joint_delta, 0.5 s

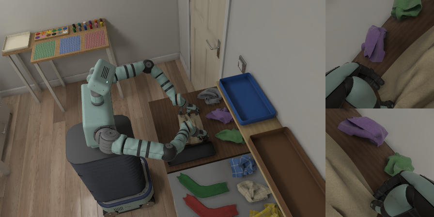R joints 82 43 -90 82 60 -63 100, 623 -136 771, 1 0 -100, 100 -5 1, 0, tips 13 35 102, 17 46 104, 4 49 104. L joints 95 34 -108 78 61 -51 106, 625 77 772, 3 0 -100, -100 5 -3, 33, tips 13 -18 104, 18 -63 105, 3 -63 105. Torso joints 202. Base. Camera 284 -1055 2262, 8 64 -76, 97 -22 -9

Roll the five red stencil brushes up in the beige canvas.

R499498500496500502498499t500503499i500499500m500500500 L497503500512489493515507t500507501i500500500m500500500 B500500500
